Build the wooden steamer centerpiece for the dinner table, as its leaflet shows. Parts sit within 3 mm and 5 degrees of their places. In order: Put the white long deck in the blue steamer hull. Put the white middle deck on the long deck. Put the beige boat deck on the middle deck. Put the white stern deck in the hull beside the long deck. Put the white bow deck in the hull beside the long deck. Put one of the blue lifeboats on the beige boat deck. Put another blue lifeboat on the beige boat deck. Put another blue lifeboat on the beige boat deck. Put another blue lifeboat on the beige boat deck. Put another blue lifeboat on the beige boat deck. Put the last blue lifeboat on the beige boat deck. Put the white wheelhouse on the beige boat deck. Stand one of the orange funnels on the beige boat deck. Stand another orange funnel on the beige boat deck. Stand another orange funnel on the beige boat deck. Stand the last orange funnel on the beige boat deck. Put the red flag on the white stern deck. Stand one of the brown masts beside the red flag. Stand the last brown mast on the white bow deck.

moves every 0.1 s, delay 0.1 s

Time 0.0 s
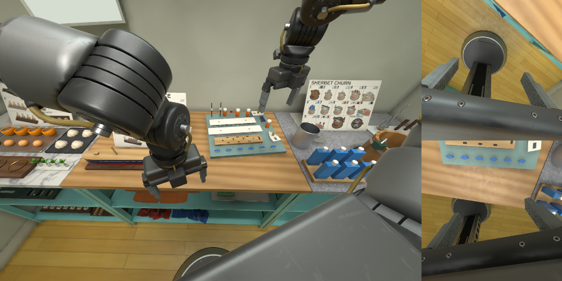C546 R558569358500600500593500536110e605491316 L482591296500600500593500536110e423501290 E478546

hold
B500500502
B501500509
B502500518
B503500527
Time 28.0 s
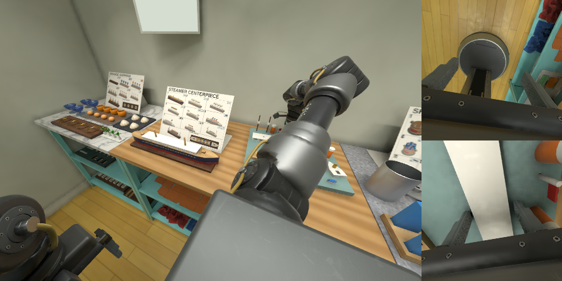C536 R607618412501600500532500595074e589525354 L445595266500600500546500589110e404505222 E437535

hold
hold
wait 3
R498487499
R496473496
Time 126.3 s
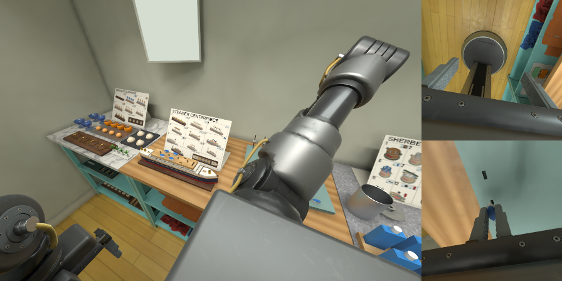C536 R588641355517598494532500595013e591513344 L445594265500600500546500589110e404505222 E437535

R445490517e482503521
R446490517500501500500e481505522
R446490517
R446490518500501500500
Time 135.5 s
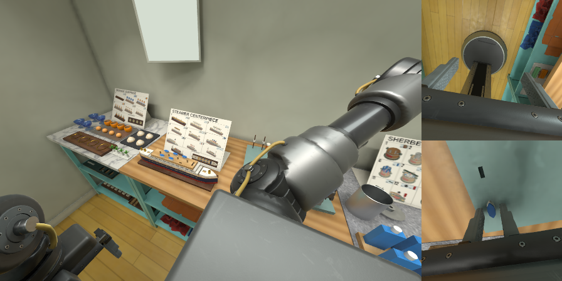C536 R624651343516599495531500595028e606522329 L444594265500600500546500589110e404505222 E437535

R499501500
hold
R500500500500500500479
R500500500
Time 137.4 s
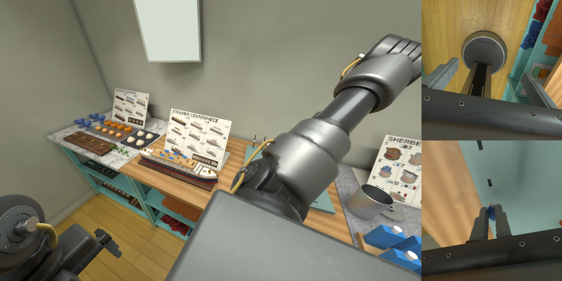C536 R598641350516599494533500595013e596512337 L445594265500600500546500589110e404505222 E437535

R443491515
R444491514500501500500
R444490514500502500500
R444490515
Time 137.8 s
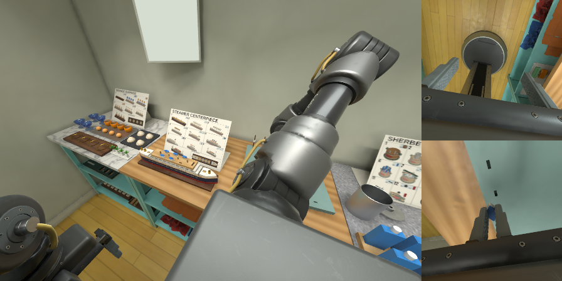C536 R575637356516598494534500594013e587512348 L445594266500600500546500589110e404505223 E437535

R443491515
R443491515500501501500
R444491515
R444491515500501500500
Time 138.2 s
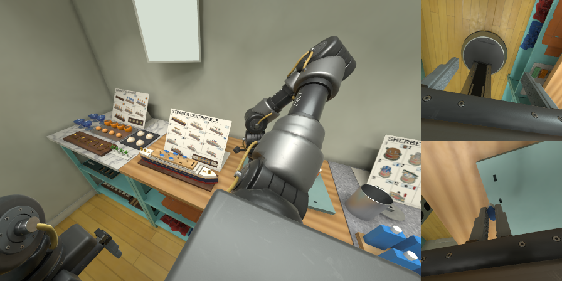C536 R552633363516599494536500593013e577515359 L445594265500600500546500589110e404505222 E437535

R443491515
R446491514500501500500
R448491514
R453492513501501501500e468514519
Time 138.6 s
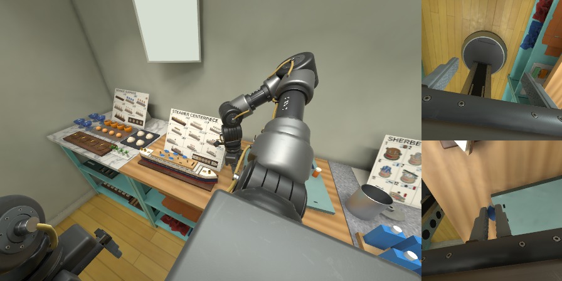C536 R529629369516598493537500593013e567524370 L445594265500600500546500589110e404505222 E437535

R456493512e462499514
R456492512500501500500e457488510
R451491513e450483507
R445490514500501501500
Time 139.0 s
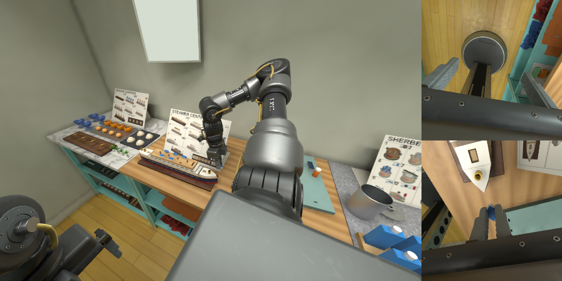C536 R511626374516598493538500592013e552526376 L444594265500600500546500589110e404505222 E437535

R443491515
R442491515
R442493515500501501500
R443496515e445498495
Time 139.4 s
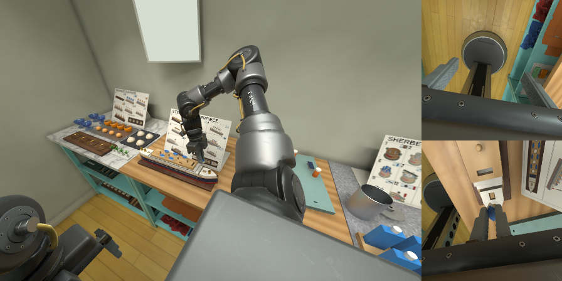C536 R488622380516598493539500592013e528519377 L445594265500600500546500589110e404505222 E437535

R447504514e450507496
R453511513501501501500
R469516509
R485516505
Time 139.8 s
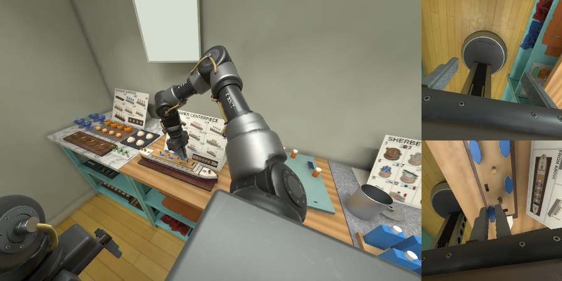C536 R466624386516598493541500591013e506520375 L445594266500600500546500589110e404505223 E437535

R496510502
hold
hold
hold
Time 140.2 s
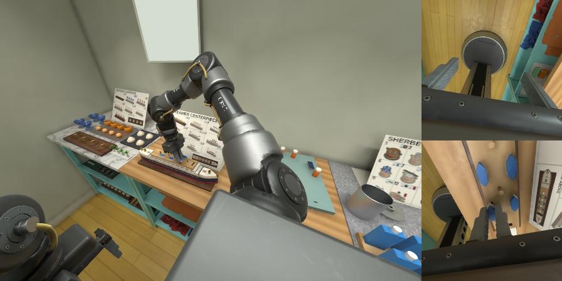C536 R462628387515599493541500591013e501523375 L444594265500600500546500589110e404505222 E437535

hold
R501501501
R501503501
R501504500
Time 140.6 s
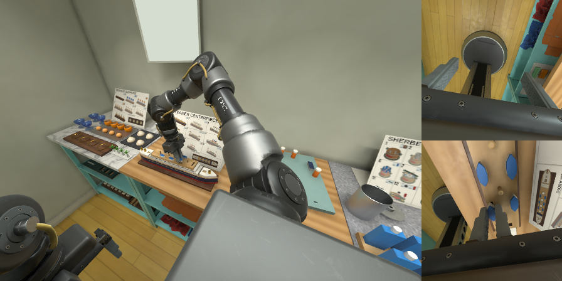C536 R462628387515599493541500591013e501523375 L445594266500600500546500589110e404505222 E437535

R501504500
R500503500
R500503500
R500504499
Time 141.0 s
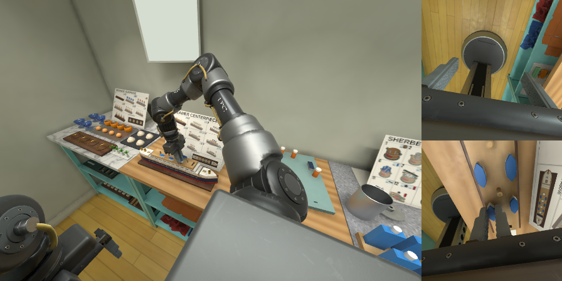C536 R463630387515599493541500591013e501524375 L445594265500600500546500589110e404505222 E437535

R500505500
R500505500
R500503500
hold
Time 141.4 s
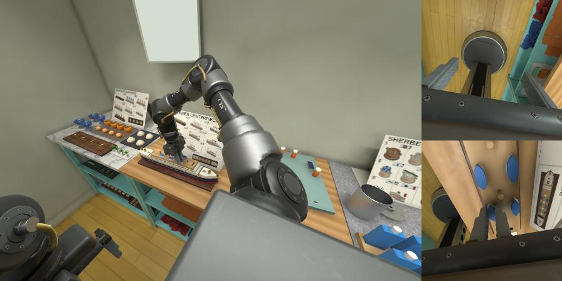C536 R462632387515599493541500591013e500525376 L445594265500600500546500589110e404505222 E437535

R500501499
hold
hold
R500501500499500500511
hold
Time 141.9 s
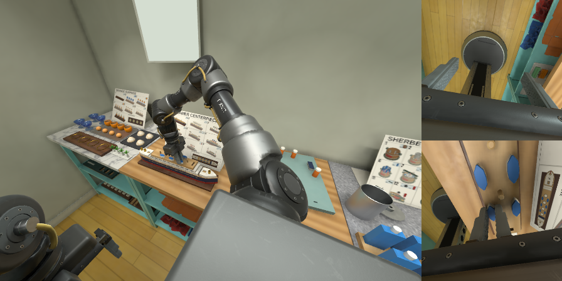C536 R462632387515599493541500591013e500526376 L445594266500600500546500589110e404505222 E437535

hold
hold
R500495500
R500487499
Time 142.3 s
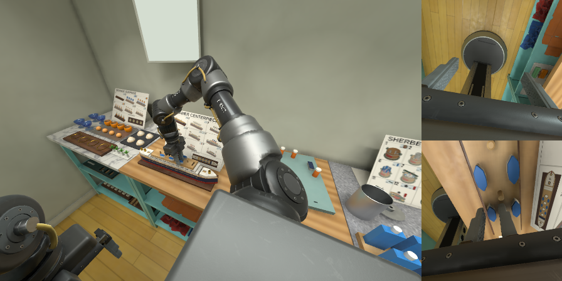C536 R462632387515599493541500591024e500526376 L445594265500600500546500589110e404505222 E437535

R509483499500497500510
R525483500500493500500
R542487501500490500500
R553493502500487500500
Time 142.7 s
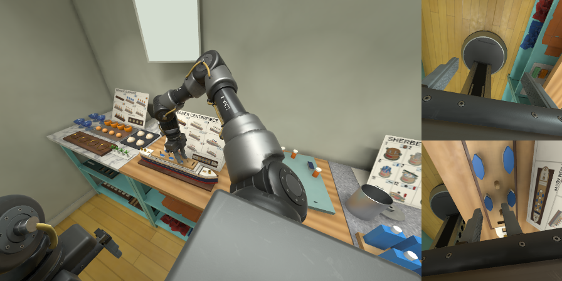C536 R467626387515599493537500593034e506522376 L445594266500600500546500589110e404505223 E437535

R558498502500486499500
R558501502500485499500
R558502502500485500500
R558502502500485500500
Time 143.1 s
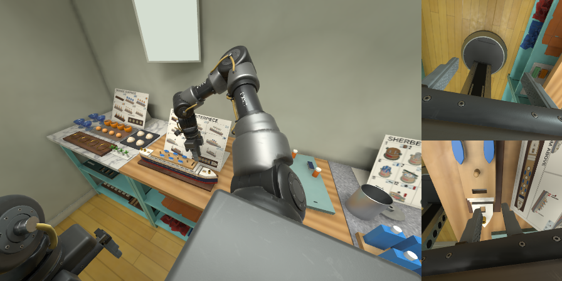C536 R489625388516599497519500598034e526520377 L444594265500600500546500589110e404505222 E437535

R559502502501486499500
R558503503501485499500e554507491
R558503503500485499500e547496485
R558502503500485499500e540486480
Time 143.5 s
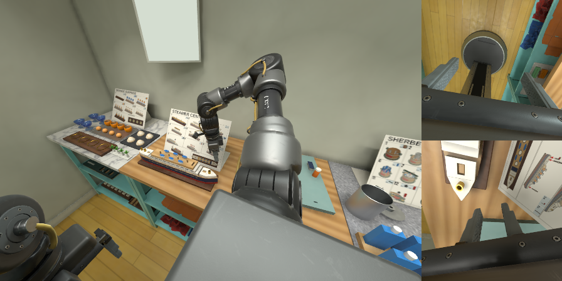C536 R513626389516599501497500600034e551524376 L444594265500600500546500589110e404505222 E437535

R558502503500486499500e535481477
R558502503500486499500
R559502504500486499500
R559502505501485500500
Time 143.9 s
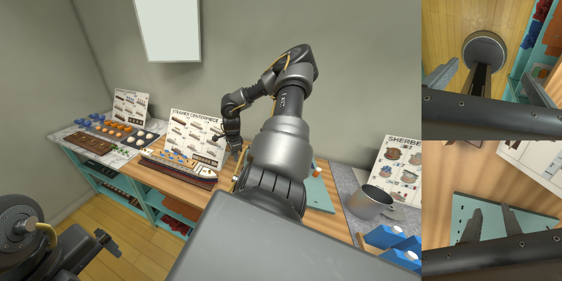C536 R537627390516599504476500597034e566517367 L445594266500600500546500589110e404505222 E437535

R558502504500485500500
R558502504500486499500
R558502504500486499500
R557502504501485500500
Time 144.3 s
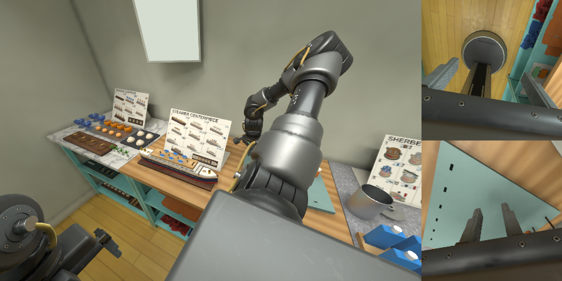C536 R560628392515599507456500590034e576511357 L444594266500600500546500589110e404505222 E437535

R557502504500485500500
R557502504500485500500
R558502504500485500500
R557502504501486500500
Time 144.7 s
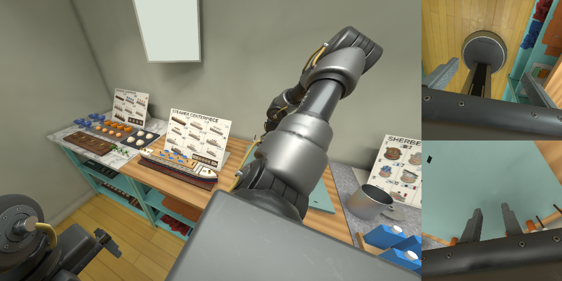C536 R584629393513599510438500579034e583510350 L445594266500600500546500589110e404505222 E437535

R557502504501486499500
R557502504500485499500
R556502505500485500500
R557502505500485500500
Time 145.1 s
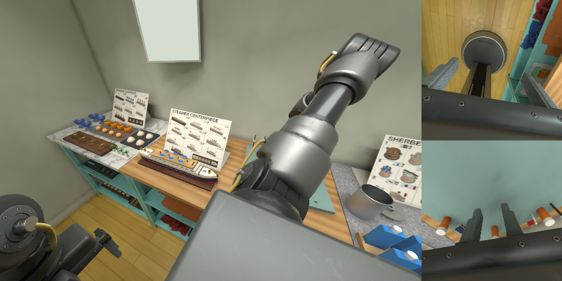C536 R608630395511599513423500564034e589513347 L445594266500600500546500589110e404505222 E437535

R557504504501485500500e517522496
R557506504501485500500e518528498
R554509504500486499500e517533500
R550513503500487499500
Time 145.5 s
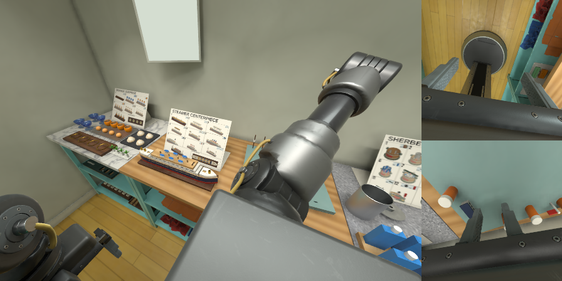C536 R632632397507599515411499546034e596522345 L445594266500600500546500589110e404505222 E437535

R538516503500490499500
R524516502501494500500
R511513501e507520498
R504506500500500499500e504509497
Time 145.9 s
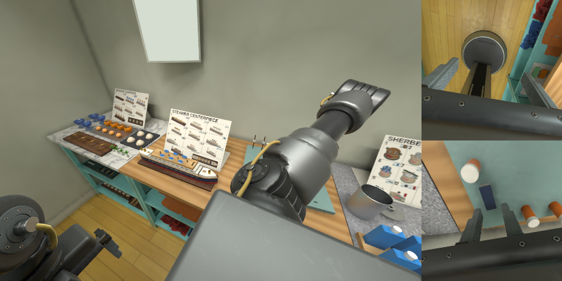C536 R648638398505599516405499532034e601537346 L444594265500600500546500589110e404505222 E437535

Re501502499
hold
hold
R499509500
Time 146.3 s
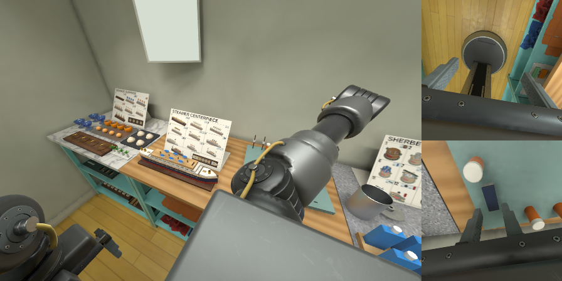C536 R649640398505599516405500532034e602539345 L445594266500600500546500589110e404505222 E437535

R499518499501500500500
R499524499e507521497
R500524499e507523496
R500518500e504519499
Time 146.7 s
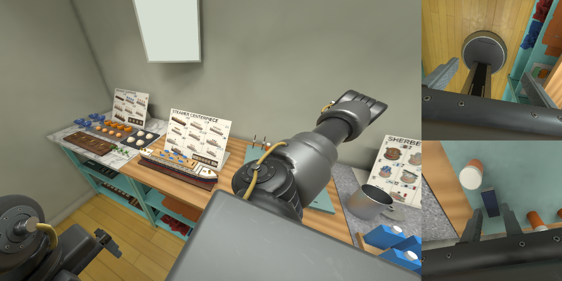C536 R649646398505598516405500532034e604544345 L445594265500600500546500589110e404505222 E437535

R500512500e502512499
hold
hold
hold
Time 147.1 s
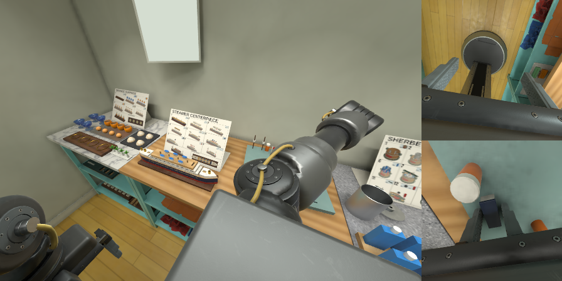C536 R648652398505598517405500532034e605550344 L445595265500600500546500589110e404505222 E437535

R500500500500500500479
hold
R500500500
hold
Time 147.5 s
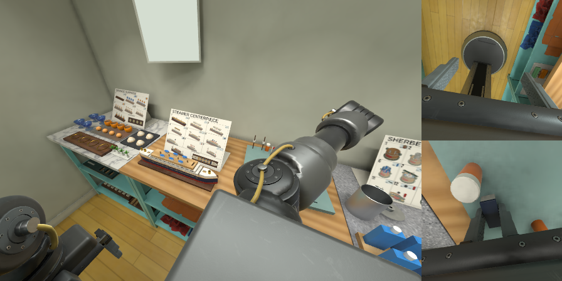C536 R649652398505598517405500532024e605550344 L445595265500600500546500589110e404505223 E437535

hold
hold
R499492499
R494484499e502485494
R478479498e502472490
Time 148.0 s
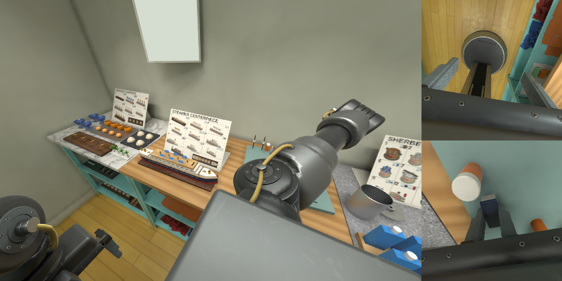C536 R648650398506598517405500532023e605549344 L444595265500600500546500589110e404505222 E437535

R460480496500501500500
R448483495
R443488495
R442491496499501501500
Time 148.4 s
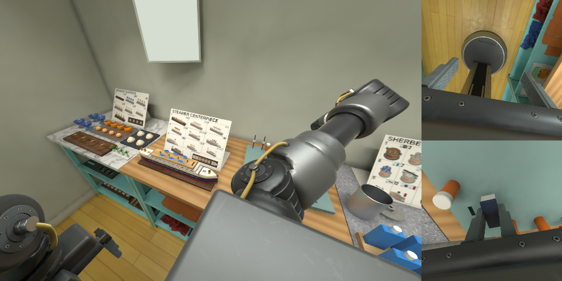C536 R632642397506598517406501533023e605535340 L445594266500600500546500589110e404505223 E437535

R442493495
R441493495500501501500
R441493495
R442493495500501501500
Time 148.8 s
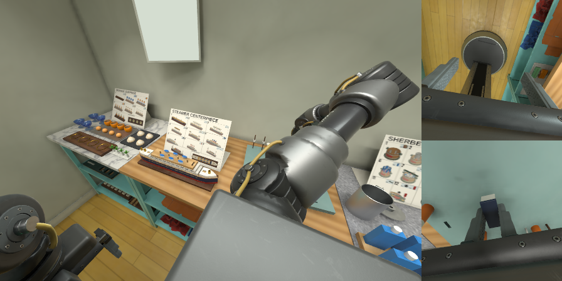C536 R608639395506598517406500534023e602526339 L445594265500600500546500589110e404505222 E437535

R442493495
R441493495499501500500
R442494495499501500500
R442494495
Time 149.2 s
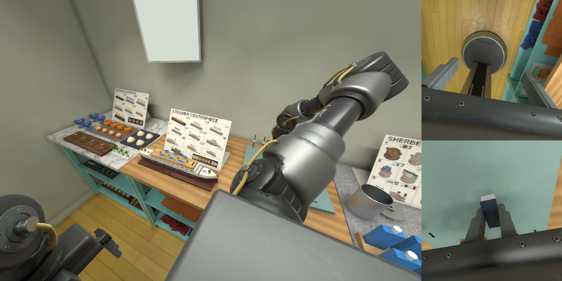C536 R584636393506598516406500535023e597522343 L445594266500600500546500589110e404505222 E437535

R442493495500501500500
R441493495
R442493496500501501500
R442494496500501501500
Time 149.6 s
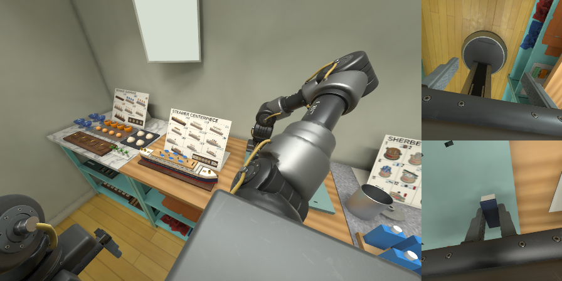C536 R560634391507598516407500537023e591522351 L445594266500600500546500589110e404505222 E437535

R441493495
R441494494499501500500e476525531
R442493495e472532532
R442493496500501500500e467530532
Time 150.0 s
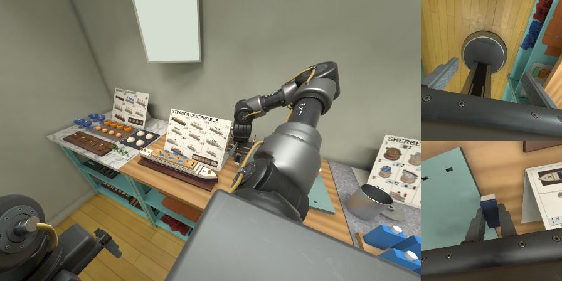C536 R536631389506599516408500538023e582528362 L445594266500600500546500589110e404505222 E437535

R445494496e463535531
R457496496500501500500e470533524
R471497498e478522515
R480497498e481506509
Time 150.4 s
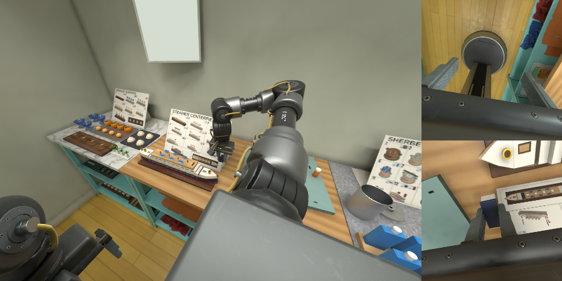C536 R516629388507599516408500539023e569542374 L445595265500600500546500589110e404505222 E437535

R481497498e481499508
R480496498e479492507
R477496499500501500500e474478506
R468496498e457458504
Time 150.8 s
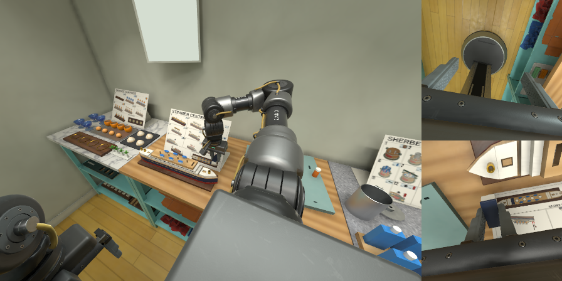C536 R508628387507599516408500540023e561542378 L444594266500600500546500589110e404505222 E437535

R457496496e441449501
R449496495500500501500e436459499
R448497495
R456499496
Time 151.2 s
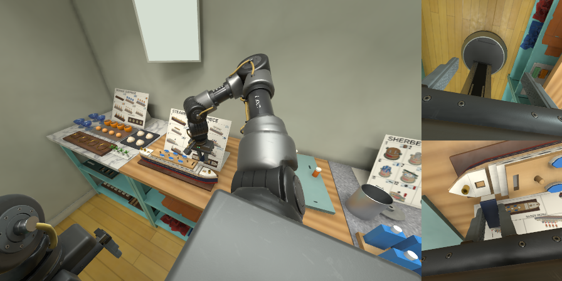C536 R491626386507598516409500541023e539525379 L445594266500600500546500589110e404505223 E437535

R470503497
R484504499
hold
R499499500
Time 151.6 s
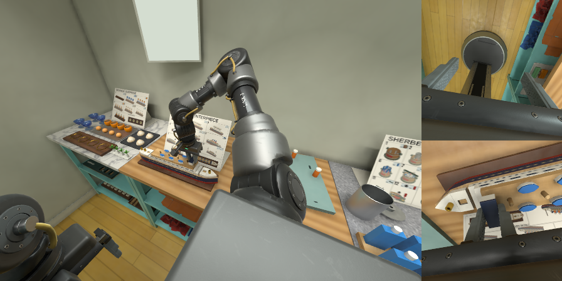C536 R479627385507599516409500541023e523521378 L445594265500600500546500589110e404505222 E437535

hold
hold
hold
R501502500
R501504499500500499500
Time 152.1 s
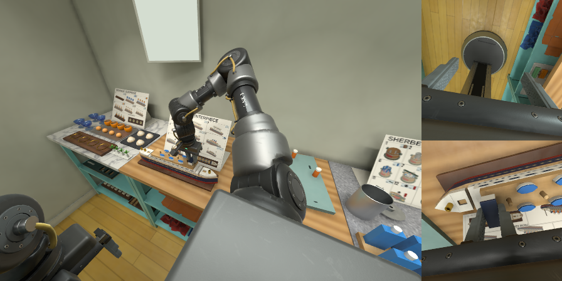C536 R479627385507599516409500541023e523521378 L445594266500600500546500589110e404505222 E437535

R500504499
R499503500
R500503500
R501504500
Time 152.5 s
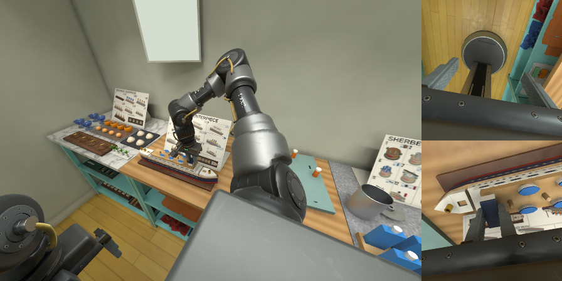C536 R479628385507598516409501541023e522522378 L445594265500600500546500589110e404505222 E437535

R501504500
R500504500
R500504499
R500503499
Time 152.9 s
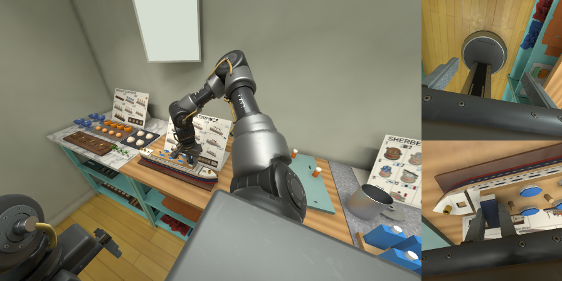C536 R479630385507598516409500541023e521523378 L445594265500600500546500589110e404505222 E437535

hold
hold
R500500500500501500511
hold
